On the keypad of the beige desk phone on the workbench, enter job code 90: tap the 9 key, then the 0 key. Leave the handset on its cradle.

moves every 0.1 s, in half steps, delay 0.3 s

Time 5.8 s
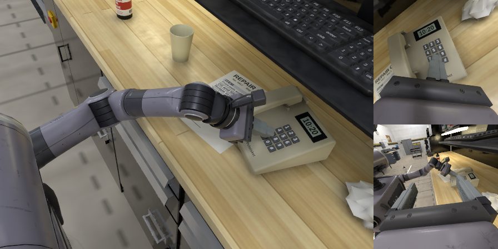C547 R556591280460507591591495540094e545648212 L556637376580557518489545411000e457642398

L420478482501500502540
L420482482501500502540e473496519
L432486486500500500533e481500512
L453492490e483498511
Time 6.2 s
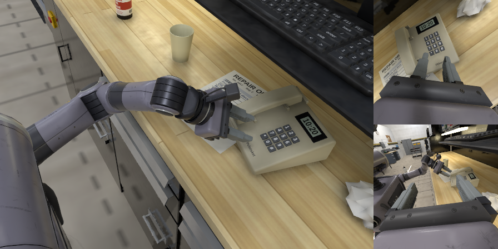C547 R556591280460507591591495540094e545648212 L539630372581556518489545411054e450640403

L476496494e490494506
Le500498500
L500502500
hold
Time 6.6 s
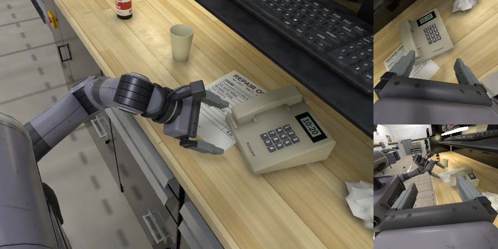C547 R556591280460508591591495540094e545648212 L526627370581556518489545411094e446639406

hold
hold
hold
hold
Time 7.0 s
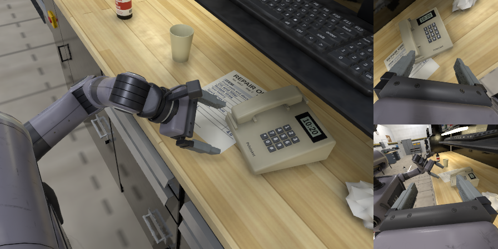C547 R556591280460508591591495540094e545648212 L526628370580557518488545411094e447640406

hold
hold
hold
hold
